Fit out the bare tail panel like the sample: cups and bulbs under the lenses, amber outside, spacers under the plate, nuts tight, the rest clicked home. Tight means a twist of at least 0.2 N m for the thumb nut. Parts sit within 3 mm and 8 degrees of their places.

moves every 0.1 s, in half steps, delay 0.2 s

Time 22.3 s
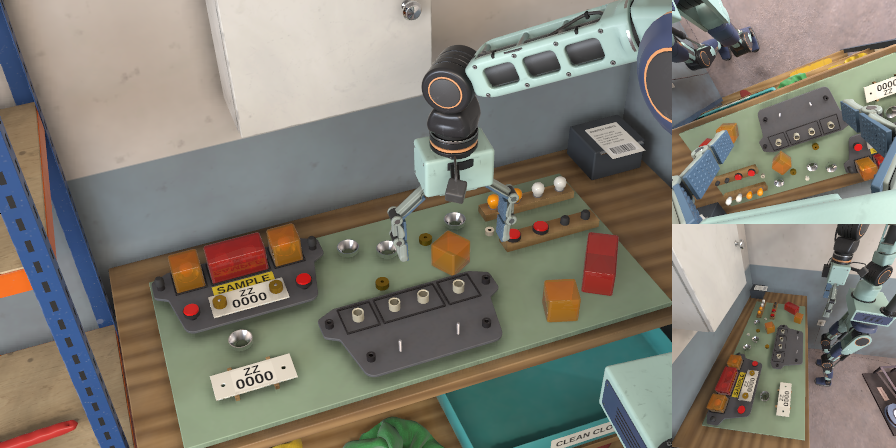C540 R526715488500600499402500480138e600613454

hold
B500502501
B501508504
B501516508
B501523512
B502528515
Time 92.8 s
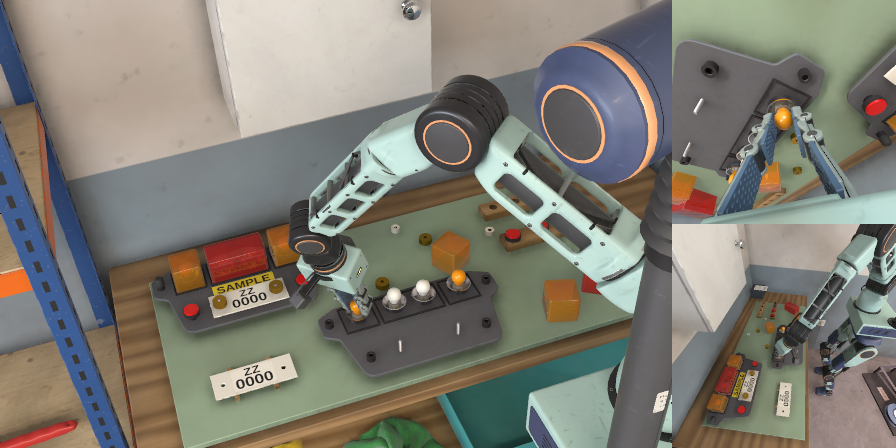C540 R487778524519593532411502546023e526649472

hold
hold
R497496500500500497514
hold
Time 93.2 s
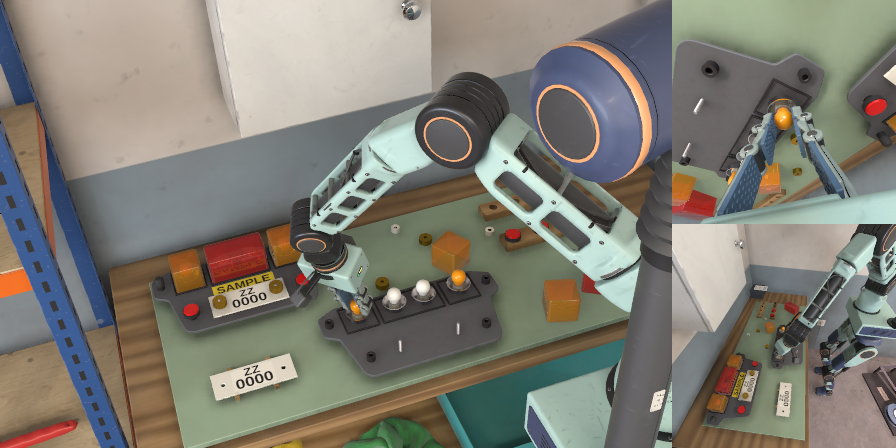C540 R487778524518593532411502546023e526648472

hold
hold
hold
hold
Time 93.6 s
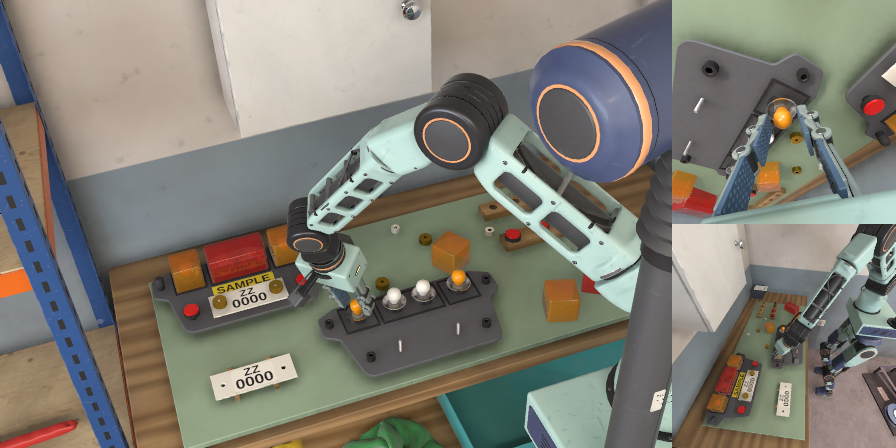C540 R486777524519593532411502546038e526649472

R502478499
R506454500498500501500
R527444501497508503503
R554452501497518503507e546456505
R582470503495528504500
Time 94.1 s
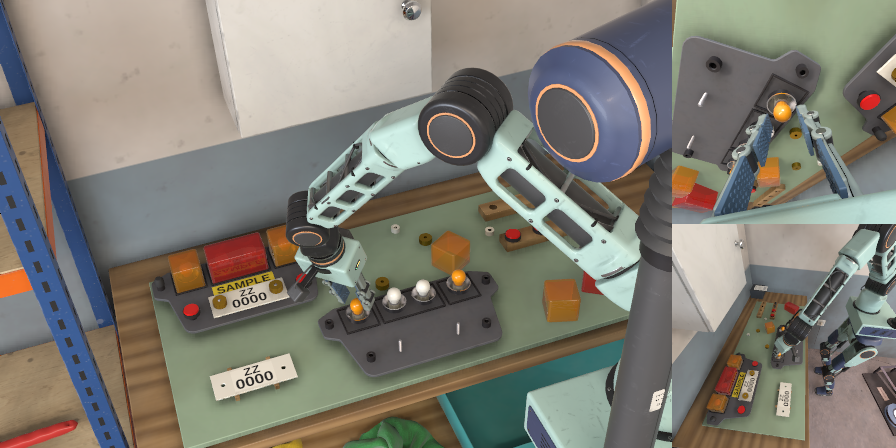C540 R487771524519593531412502547038e530643471

R603484506491536505504
R612496507491538508500
R612500504492538507504
R613500503492540507500
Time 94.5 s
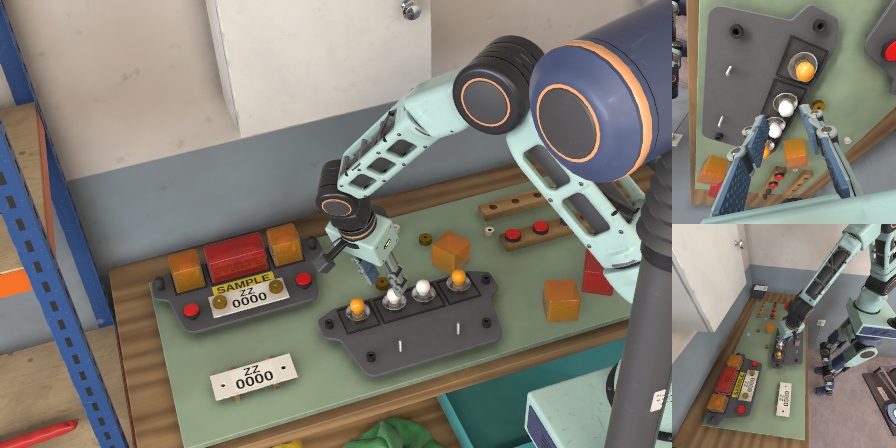C540 R506765525521595523424501565049e542634473

R612500504494538508505
R613502505494538508500
R612502504494538508504
R612502504497538508500
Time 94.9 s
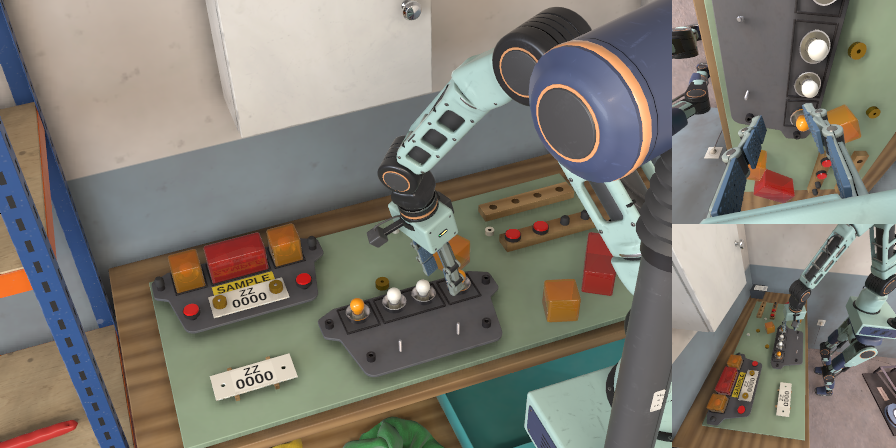C540 R534765526520597511449501586059e554628476

R612502504498538510505
R612502504498540510500
R609506504497538508503
R600512503498534507500e557498520
